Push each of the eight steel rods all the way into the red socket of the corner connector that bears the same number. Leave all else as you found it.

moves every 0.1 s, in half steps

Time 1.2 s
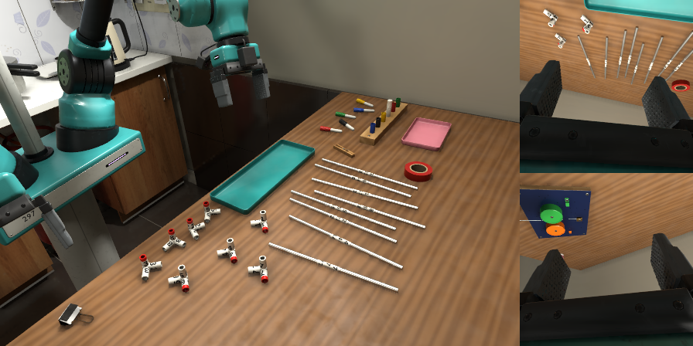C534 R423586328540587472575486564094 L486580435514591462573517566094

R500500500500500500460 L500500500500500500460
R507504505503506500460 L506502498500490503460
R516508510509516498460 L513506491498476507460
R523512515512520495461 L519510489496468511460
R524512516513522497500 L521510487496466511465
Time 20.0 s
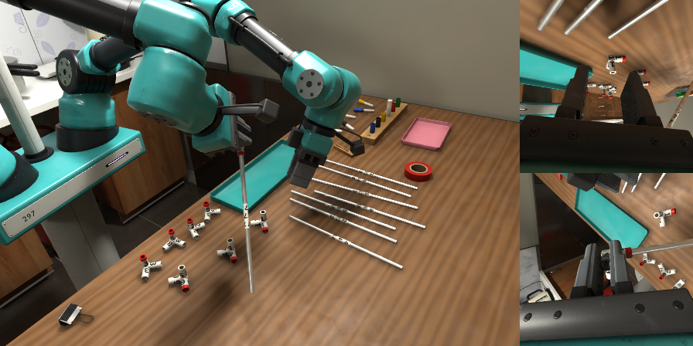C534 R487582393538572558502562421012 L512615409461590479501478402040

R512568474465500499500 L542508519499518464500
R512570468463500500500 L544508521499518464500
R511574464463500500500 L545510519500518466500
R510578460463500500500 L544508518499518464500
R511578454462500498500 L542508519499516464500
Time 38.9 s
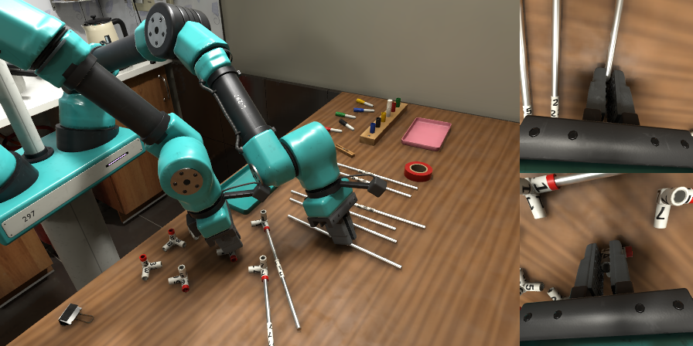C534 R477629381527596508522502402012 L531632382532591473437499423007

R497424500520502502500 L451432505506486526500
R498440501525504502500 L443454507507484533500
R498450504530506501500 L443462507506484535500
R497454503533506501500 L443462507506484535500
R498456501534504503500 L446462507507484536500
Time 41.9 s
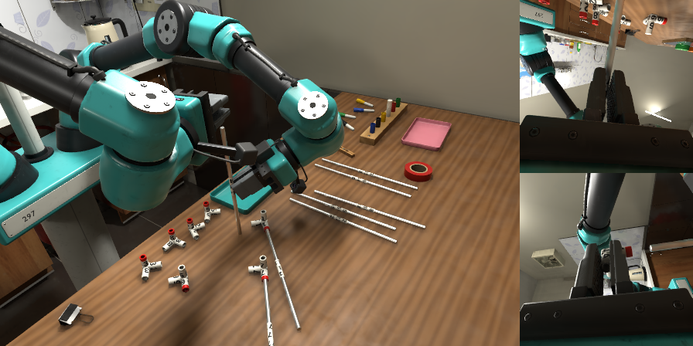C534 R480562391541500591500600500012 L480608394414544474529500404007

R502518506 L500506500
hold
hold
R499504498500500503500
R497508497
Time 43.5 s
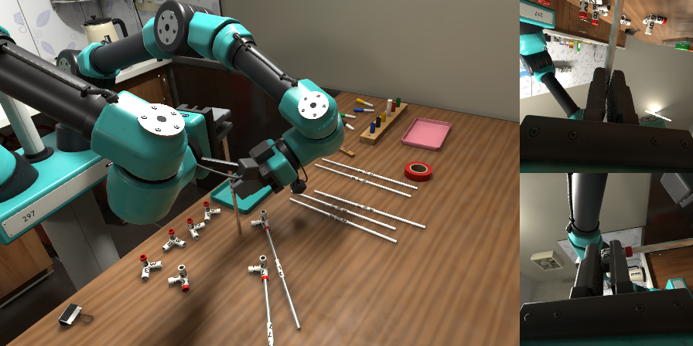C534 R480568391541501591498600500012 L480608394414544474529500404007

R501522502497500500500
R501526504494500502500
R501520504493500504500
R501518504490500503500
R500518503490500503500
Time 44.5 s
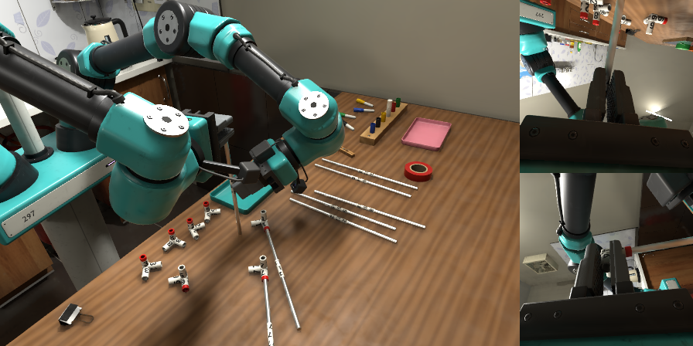C534 R480572392541505591497600495012 L480608394414544474529499404007

hold
hold
hold
R500510500501500502500
R499504498506500500500 L499506498502500499517
R499504498504500499500
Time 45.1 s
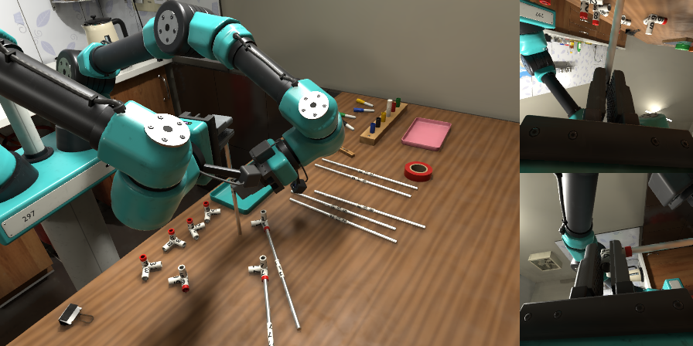C534 R480572391541501591498600500012 L480608394414544474529500404010

hold
hold
R501498504497500500500 L506498500
R501468520486498502500 L528496508
R501438538474496501500 L550496518499500498516
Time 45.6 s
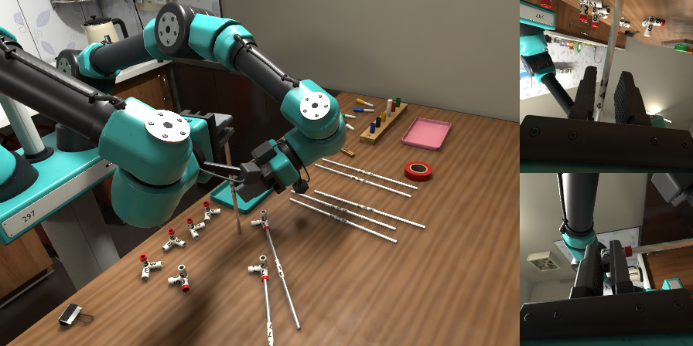C534 R480569393540504591498600496012 L482608394414545474529500404024

R501440541467496499500 L553502526497506487500
R502468530466496500500 L545510528495514473500
R503492521466494500500 L540512529494516465500
R503512516465494499500 L542512530493516464500
R502526512465494499500 L542512530493518464500
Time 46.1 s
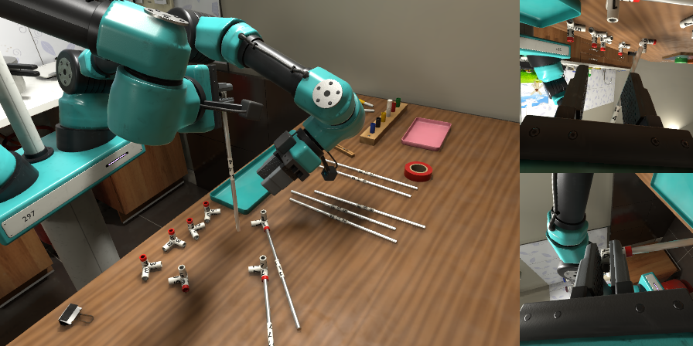C534 R480563401536533587500594465012 L495610402424562480517490402040

R501532510465494499500 L540510529494518465500
R501538507463496500500 L543510529494516465500
R501540504464496501500 L542510530494516465500
R498548501464494501500 L544510531494516463500
R499552498463494500500 L543510529493518464500
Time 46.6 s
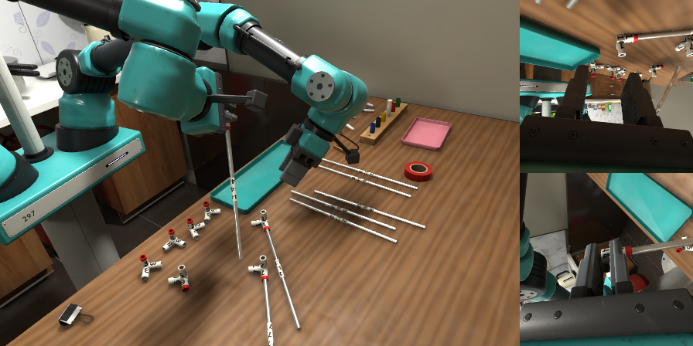C534 R480573402531560574503577436012 L507613410445583486497482402040

R498556494465496499500 L543510529494518465500
R498558491465496499500 L543510529494516465500
R497562487463494500500 L544508531493516464500
R496566483463494500500 L544508531493516464500
R496570477463496500500 L545508528494516465500
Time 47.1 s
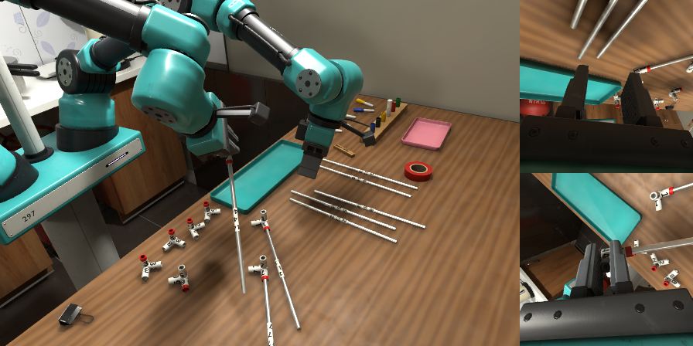C534 R480590399529581551508551415012 L519616418473595487475480405040

R495570473465496499500 L543508526494516465500
R494574468463496500500 L545508528494516465500
R494580463463496500500 L545506528493516464500
R495580457463496500500 L542508527494516465500
R494578453463496500500 L542508527494516465500
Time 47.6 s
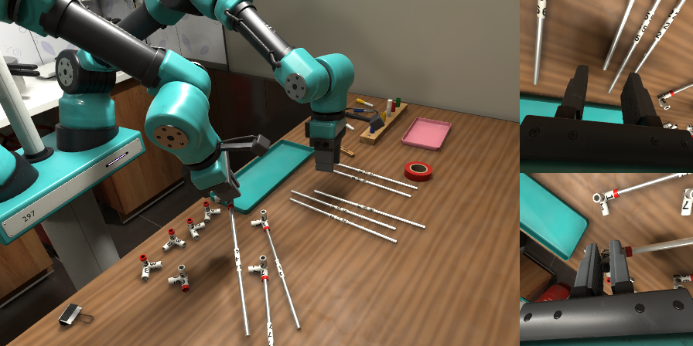C534 R478610390528593523512521403012 L531618425502599483455486412040

R495578451466496500500 L543510526493516467500
R495576454470496499500 L542508525493516467500
R495568470480498498500 L540512526496516467500
R498558486 L540512526496514467500
R499542496 L538516526495510475500
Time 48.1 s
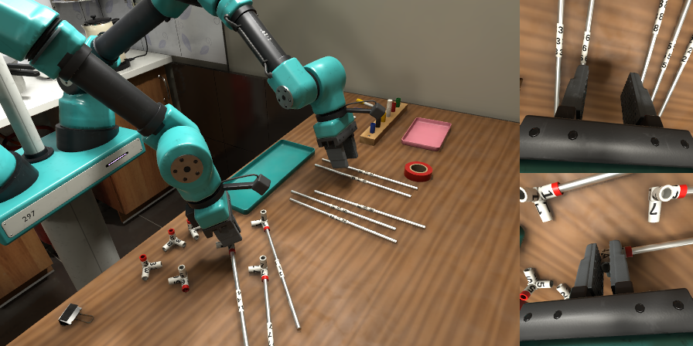C534 R478629381528596504516500401012 L542621432528593476439498421040

R499526496497502500515 L536518527495506488500
L524512519
R500502500500500500500
R500500500
hold
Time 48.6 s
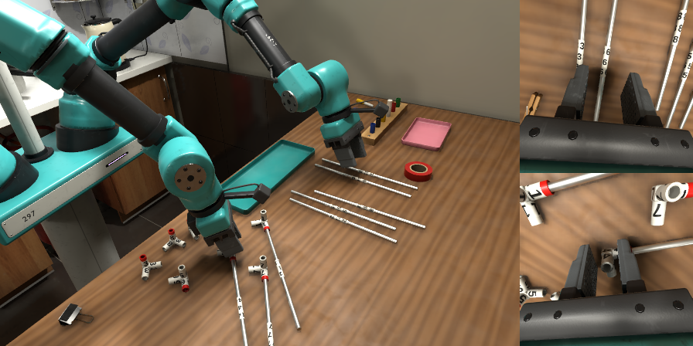C534 R477632381528596504515499401027 L547623436532591473437500422040

L502500499
hold
hold
hold
R497468500
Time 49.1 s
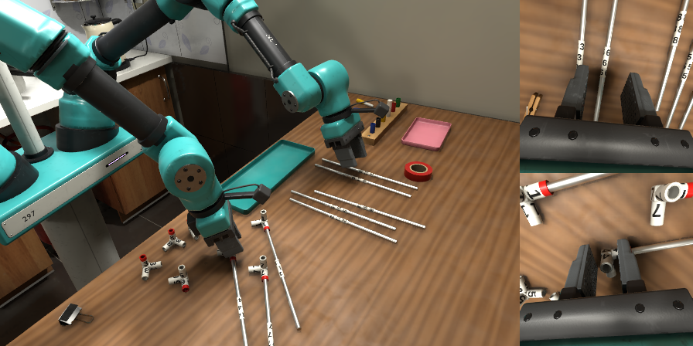C534 R477632381527596504515499401027 L547623436532591473437500422040

R489438496500500500513
R462444480500494500500 L498500501
R437472459500490503500
R423484450501488504500
R422486451501488504500
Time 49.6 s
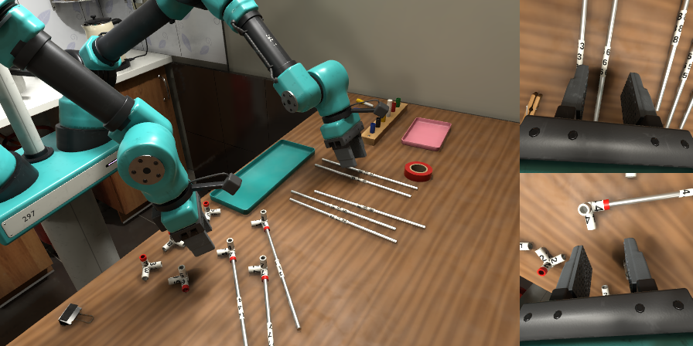C534 R464621372526596506522500403040 L547623436532591473437500422040

R422492448
R427496452
R454500471
hold
hold
hold
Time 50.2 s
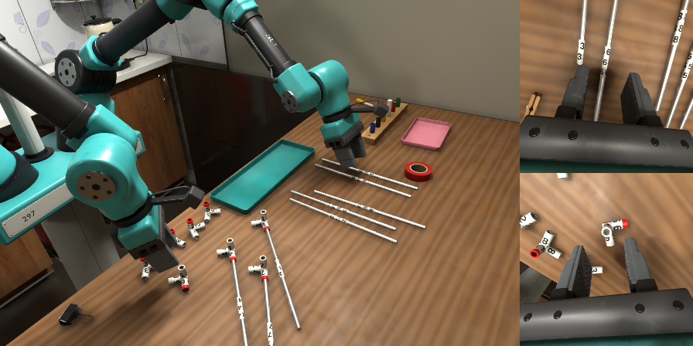C534 R451620364525597506524500403040 L547623436532591473437500422040

R515524503500498500487 L514520488502500499481
R525546505503498500500 L527540479
R522544505 L524540482500500500500
R513528502 L517524489
R507524502 L509520492
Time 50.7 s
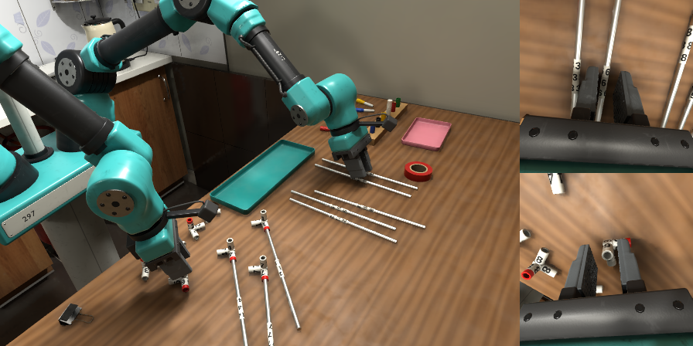C534 R455628365525597508525501403027 L552630432533591474437500422021

R505522503 L508522494
R504516502 L506516495
R503508500 L505510496
L503506497
hold
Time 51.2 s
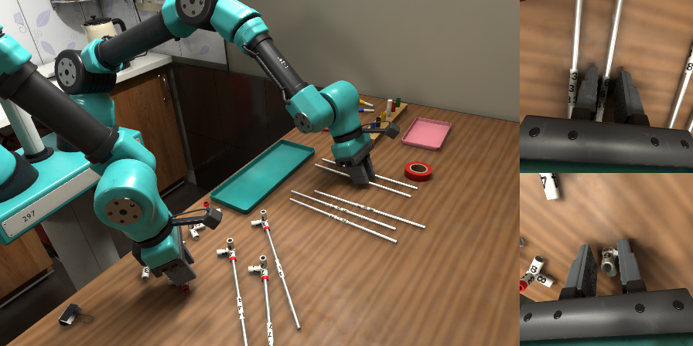C534 R456632365525597508525501403027 L553634431533591474437500422021

hold
R500502500500500500473 L502504499500500500479
hold
R500500500
hold
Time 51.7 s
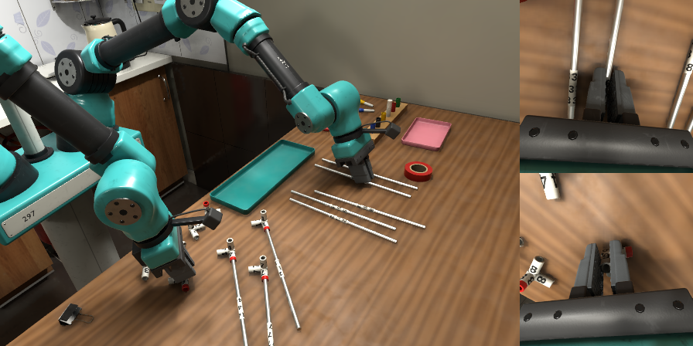C534 R456632365525597508525501403012 L553634431532591474437500422007

hold
hold
R501464502504500502500 L479470494501496507500
R503430503510500502500 L456438485504492517500
R505424506518502503500 L437434475506488526500
R509444508526502506500 L427456470506484532500
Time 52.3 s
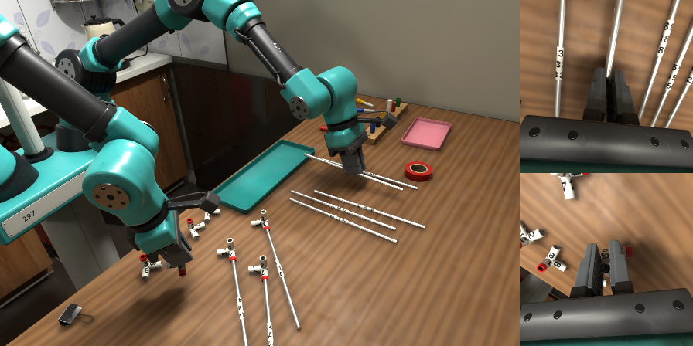C534 R457621366524596514524508403012 L545625428523595478442495419007

R511450509531502505500 L422460467506484535500
R511454509531502505500 L422464467507484536500
R511454509531500505500 L425464467507484536500
R511456509532500507500 L426464466507484536500
R509456508532502507500 L429464466506484537500
